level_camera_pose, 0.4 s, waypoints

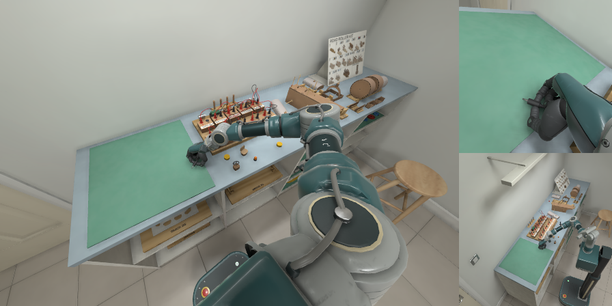R -157 596 399, -16 94 -30, -89 0 46, 0, tips 18 35 105, 19 56 107, 7 44 67, -10 41 59, -21 41 53. Base. Head -36 52. Camera 1397, 0 79 62, 100 0 0
R461649350484594470411500546000t500500500i500500500m500500500r500500500l500500500 B500500500 E500500

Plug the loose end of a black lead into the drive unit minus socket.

R464640353486596474411499545000t500503499i501496499m500500496r500502497l500500498
